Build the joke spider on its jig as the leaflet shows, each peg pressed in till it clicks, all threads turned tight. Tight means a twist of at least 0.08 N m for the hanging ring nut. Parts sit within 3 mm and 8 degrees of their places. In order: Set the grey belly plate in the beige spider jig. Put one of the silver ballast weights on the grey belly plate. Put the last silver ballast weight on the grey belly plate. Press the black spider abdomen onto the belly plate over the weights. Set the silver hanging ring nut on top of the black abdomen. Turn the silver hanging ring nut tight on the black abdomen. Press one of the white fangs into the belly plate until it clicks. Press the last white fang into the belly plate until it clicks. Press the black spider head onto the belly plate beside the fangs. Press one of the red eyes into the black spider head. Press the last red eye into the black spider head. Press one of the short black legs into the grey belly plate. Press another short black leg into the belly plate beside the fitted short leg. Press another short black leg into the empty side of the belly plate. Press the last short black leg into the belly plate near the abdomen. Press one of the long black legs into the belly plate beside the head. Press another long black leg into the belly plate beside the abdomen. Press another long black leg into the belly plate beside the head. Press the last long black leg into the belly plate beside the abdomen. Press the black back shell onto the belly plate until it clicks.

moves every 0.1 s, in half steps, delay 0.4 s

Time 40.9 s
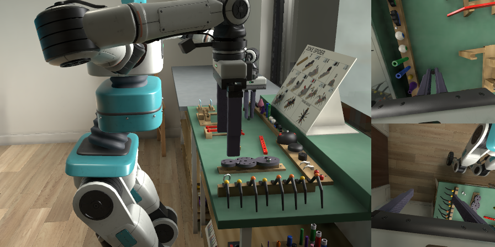C518 R519570435500600500495500600128e452510402 L565620639500600500400500493012e498525661

L495476385e542480466
L493492374
L494498372
L494500372
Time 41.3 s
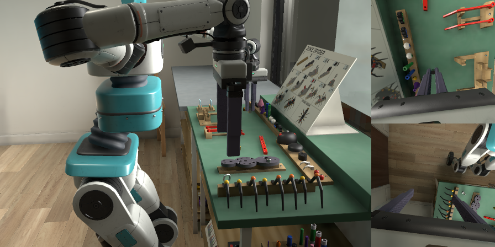C518 R519570435500600500495500600128e452510402 L564609630501600500400501493012e498521661

L494500372
L491502373
L493500374e551498423
L494500375e549496412
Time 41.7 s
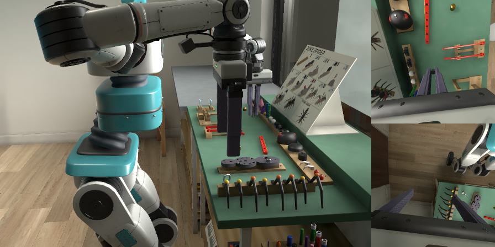C518 R519570435500600500495500600128e452510402 L563607602500600501400500493012e508518652

L494500372
L494500372
L493498374
L493500374
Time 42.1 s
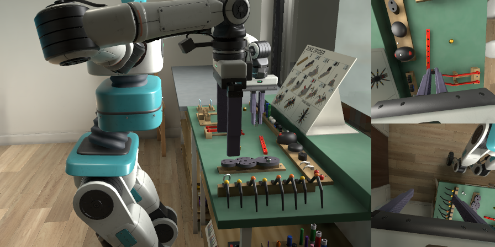C518 R519570435500600500495500600128e452510402 L561607574500600501400500493012e520519636

L496500373
L495500378
L492504388
L494508419
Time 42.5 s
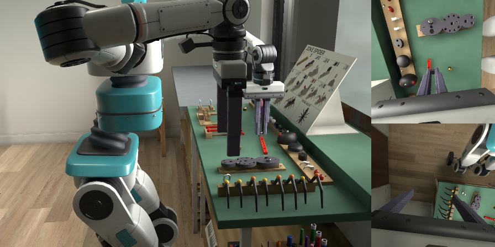C518 R519570435500600500495500600128e452510402 L559607543500600501400500493012e530520609

L498512454
L503514482
L502512497
L500510500
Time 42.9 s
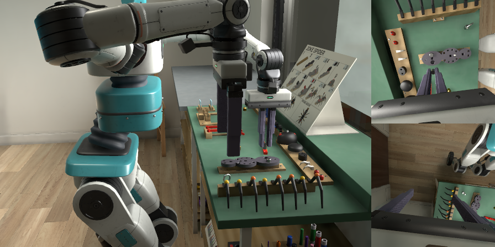C518 R519570435500600500495500600128e452510402 L558607521499600501400499493012e530523590

L500508500
hold
hold
hold
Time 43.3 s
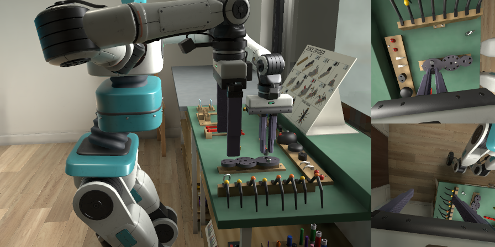C518 R519570435500600500495500600128e452510402 L558610517500600500400500493012e529525584

L500502500
L500504500499500502500
L500508500
L500512500
L500514500
L500514500
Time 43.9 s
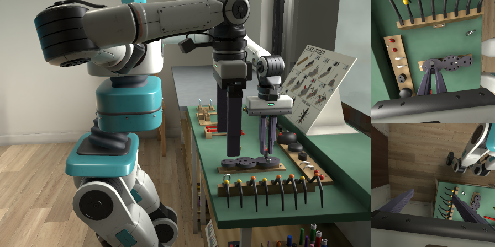C518 R519570435500600500495500600128e452510402 L558611517500600500400500493012e529526584

hold
L500504500
hold
hold
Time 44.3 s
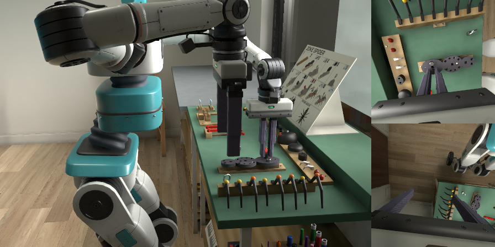C518 R519570435500600500495500600128e452510402 L558613517499600500400499493012e529528584

L500504500500500500510
L500504500500500500509
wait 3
L500498500
L500492500
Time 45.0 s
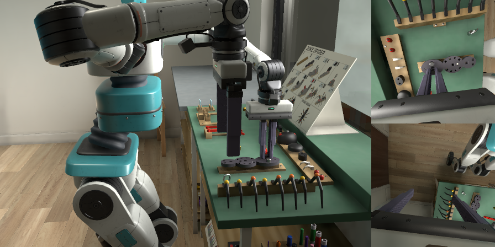C518 R519570435500600500495500600128e452510402 L558614517499600500400499493012e529528584

L500482500
L502468501
L504456505500502500500
L514462522500520500515
